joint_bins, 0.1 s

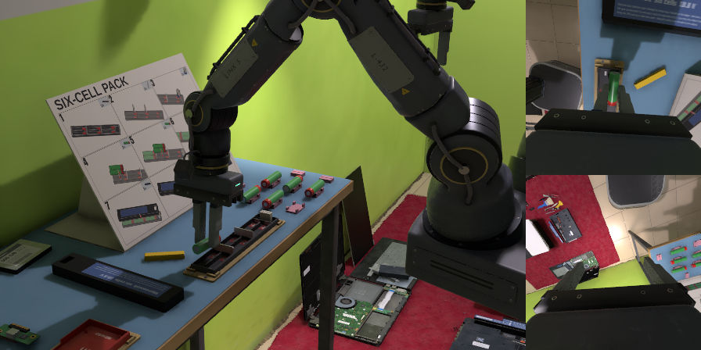R joints -7 9 5 105 -21 72 20, 393 -210 245, 0 0 -100, 0 100 0, 110. L joints 31 27 3 103 -37 44 -77, 399 434 52, -3 10 -99, 96 26 0, 17. Torso joints 498. Base. Camera -486 1208 637, 65 -67 -37, -72 -70 0

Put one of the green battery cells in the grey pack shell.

128 128 128 128 128 128 128 255 131 130 129 128 130 126 125 0 128 128 128 128
